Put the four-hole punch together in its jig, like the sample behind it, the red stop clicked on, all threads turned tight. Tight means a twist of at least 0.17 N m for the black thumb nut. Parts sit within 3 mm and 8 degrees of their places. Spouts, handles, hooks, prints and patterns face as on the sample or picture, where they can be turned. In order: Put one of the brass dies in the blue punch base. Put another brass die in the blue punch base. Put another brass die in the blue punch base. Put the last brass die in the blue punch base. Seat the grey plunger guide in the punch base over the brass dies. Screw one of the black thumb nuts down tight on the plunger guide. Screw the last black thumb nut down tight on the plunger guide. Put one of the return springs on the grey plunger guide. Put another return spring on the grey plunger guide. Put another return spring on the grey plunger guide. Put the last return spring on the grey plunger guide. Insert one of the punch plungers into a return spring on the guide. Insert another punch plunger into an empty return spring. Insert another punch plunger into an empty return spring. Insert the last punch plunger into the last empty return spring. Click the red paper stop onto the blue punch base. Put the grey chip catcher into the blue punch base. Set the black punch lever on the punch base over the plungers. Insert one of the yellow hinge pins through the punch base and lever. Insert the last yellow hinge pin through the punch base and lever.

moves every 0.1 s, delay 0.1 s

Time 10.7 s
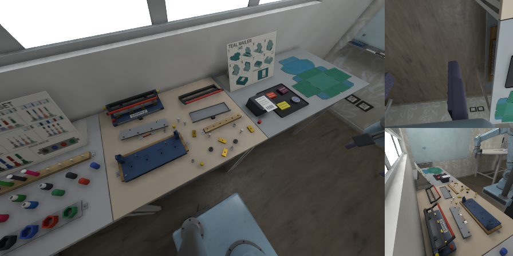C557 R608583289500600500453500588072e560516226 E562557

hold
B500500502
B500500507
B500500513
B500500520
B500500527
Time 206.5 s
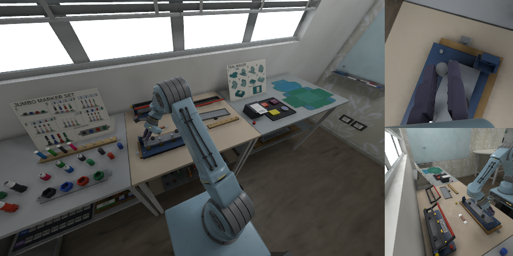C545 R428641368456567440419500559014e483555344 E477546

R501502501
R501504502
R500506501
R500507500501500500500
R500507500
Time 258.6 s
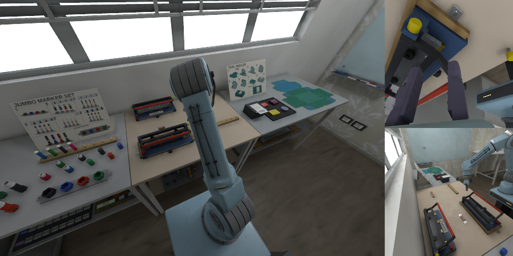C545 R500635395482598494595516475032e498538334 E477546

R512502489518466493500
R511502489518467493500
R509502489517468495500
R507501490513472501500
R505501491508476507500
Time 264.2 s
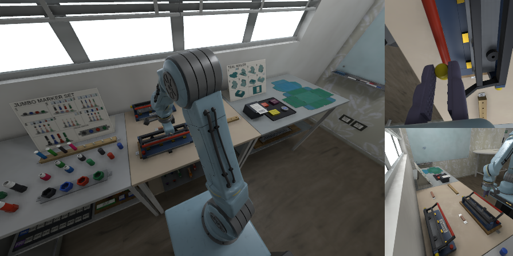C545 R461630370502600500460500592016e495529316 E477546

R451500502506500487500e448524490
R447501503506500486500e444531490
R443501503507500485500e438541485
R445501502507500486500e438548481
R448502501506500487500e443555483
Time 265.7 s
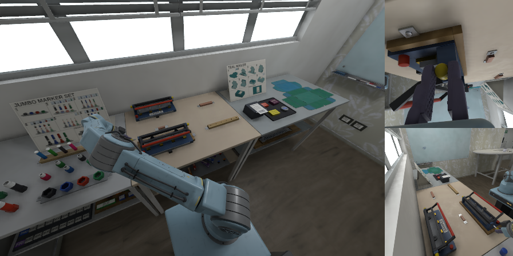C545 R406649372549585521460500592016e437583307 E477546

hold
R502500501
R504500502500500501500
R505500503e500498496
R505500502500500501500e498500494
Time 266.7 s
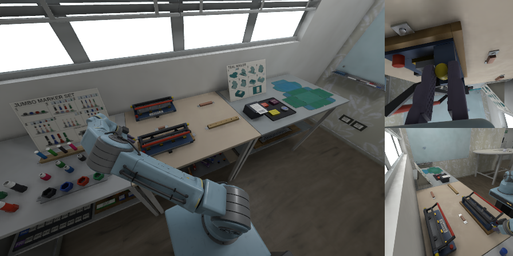C545 R410650374547586520461500592016e438581306 E477546

R508500504
hold
hold
hold
R505500502
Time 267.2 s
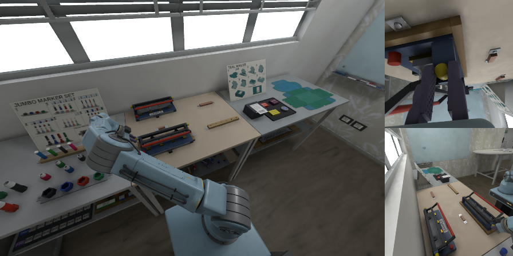C545 R412650375547586520461500592016e438580305 E477546

R507500504
R508500504
R507500504
R506500503
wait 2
R503500502
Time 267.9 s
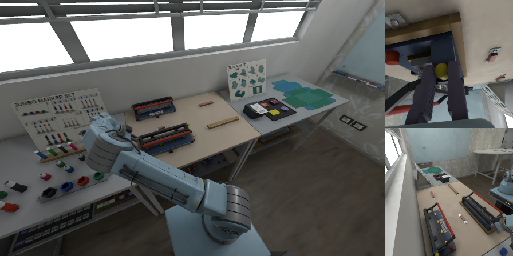C545 R414650375547586520460500592016e439579305 E477546

R501500501500500499510
R501500501500500499509
hold
hold
R499499499
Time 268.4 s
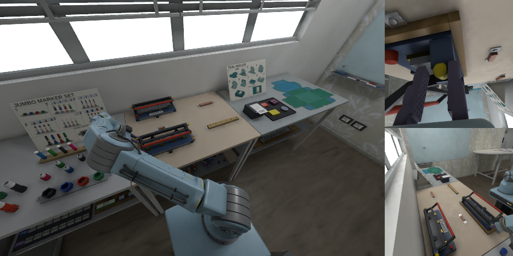C545 R414650375548586520460500592025e438580306 E477546

R496494499
R493488498500500500515
R490479497
R489470496
R492463496
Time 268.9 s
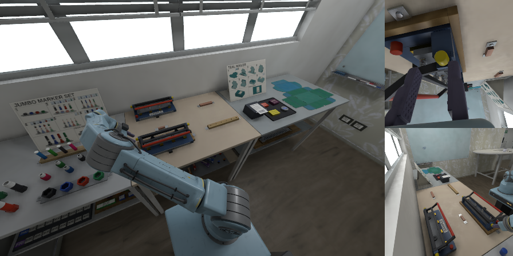C545 R410643374548586520460500592040e439578306 E477546

R496462498
R498467499
R499473500
R499482500
R499488500
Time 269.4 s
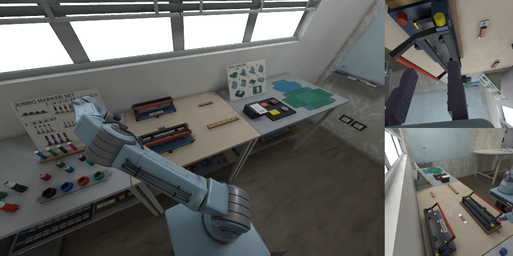C545 R408624373548586520460500592040e442572307 E477546

hold
hold
hold
R500500500
hold
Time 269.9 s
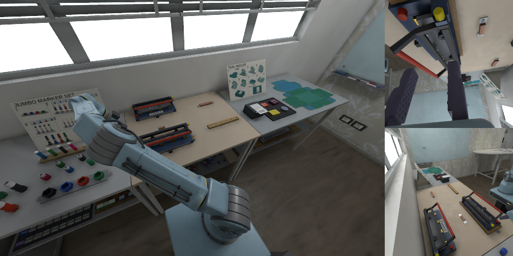C545 R408623373548586520460500592040e443571307 E477546

hold
hold
hold
hold
hold
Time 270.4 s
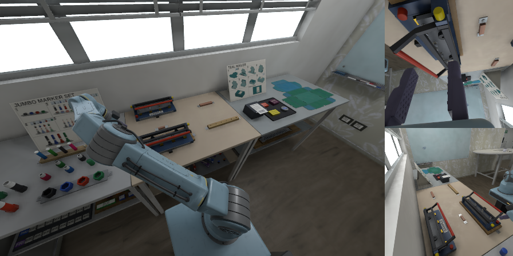C545 R408623373548586520460500592040e443571307 E477546

done
